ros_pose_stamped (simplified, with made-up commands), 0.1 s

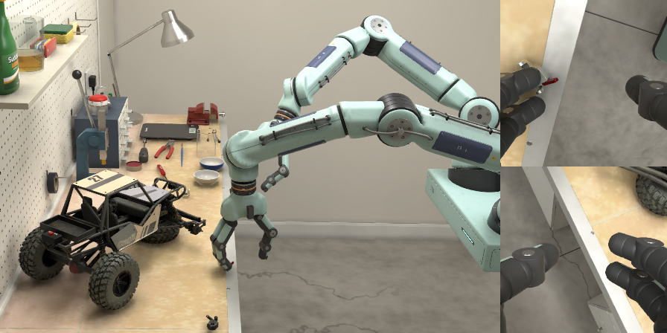R 733 -51 138, 43 45 -79, 86 -48 19, 45, tips 0 -35 177, 15 32 178, -15 33 178. L 771 200 34, -5 -1 -100, -94 -34 5, 78, tips 0 51 177, 15 -49 178, -15 -49 178. Camera 873 1725 860, -7 -93 -36, -100 5 4
right_pose: {position: {x: 0.7329, y: -0.0513, z: 0.1379}, orientation: {x: -0.800, y: -0.504, z: -0.317, w: 0.079}}
right_gripper: {position: 0.0447}
right_thumb: {thumb_x: 0.0000, thumb_y: -0.0346, thumb_z: 0.1770}
right_index: {index_x: 0.0152, index_y: 0.0322, index_z: 0.1778}
right_middle: {middle_x: -0.0152, middle_y: 0.0331, middle_z: 0.1783}
left_pose: {position: {x: 0.7709, y: 0.1998, z: 0.0340}, orientation: {x: 0.819, y: -0.573, z: -0.017, w: 0.017}}
left_gripper: {position: 0.0779}
left_thumb: {thumb_x: 0.0000, thumb_y: 0.0511, thumb_z: 0.1766}
left_index: {index_x: 0.0152, index_y: -0.0491, index_z: 0.1784}
left_middle: {middle_x: -0.0152, middle_y: -0.0495, middle_z: 0.1780}

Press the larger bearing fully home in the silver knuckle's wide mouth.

right_pose: {position: {x: 0.7337, y: -0.0512, z: 0.1372}, orientation: {x: -0.800, y: -0.504, z: -0.317, w: 0.079}}
right_gripper: {position: 0.0454}
right_thumb: {thumb_x: 0.0000, thumb_y: -0.0345, thumb_z: 0.1771}
right_index: {index_x: 0.0152, index_y: 0.0326, index_z: 0.1778}
right_middle: {middle_x: -0.0152, middle_y: 0.0330, middle_z: 0.1784}
left_pose: {position: {x: 0.7693, y: 0.1996, z: 0.0318}, orientation: {x: 0.817, y: -0.575, z: -0.031, w: 0.028}}
left_gripper: {position: 0.0771}
left_thumb: {thumb_x: 0.0000, thumb_y: 0.0512, thumb_z: 0.1769}
left_index: {index_x: 0.0152, index_y: -0.0476, index_z: 0.1802}
left_middle: {middle_x: -0.0152, middle_y: -0.0496, middle_z: 0.1784}
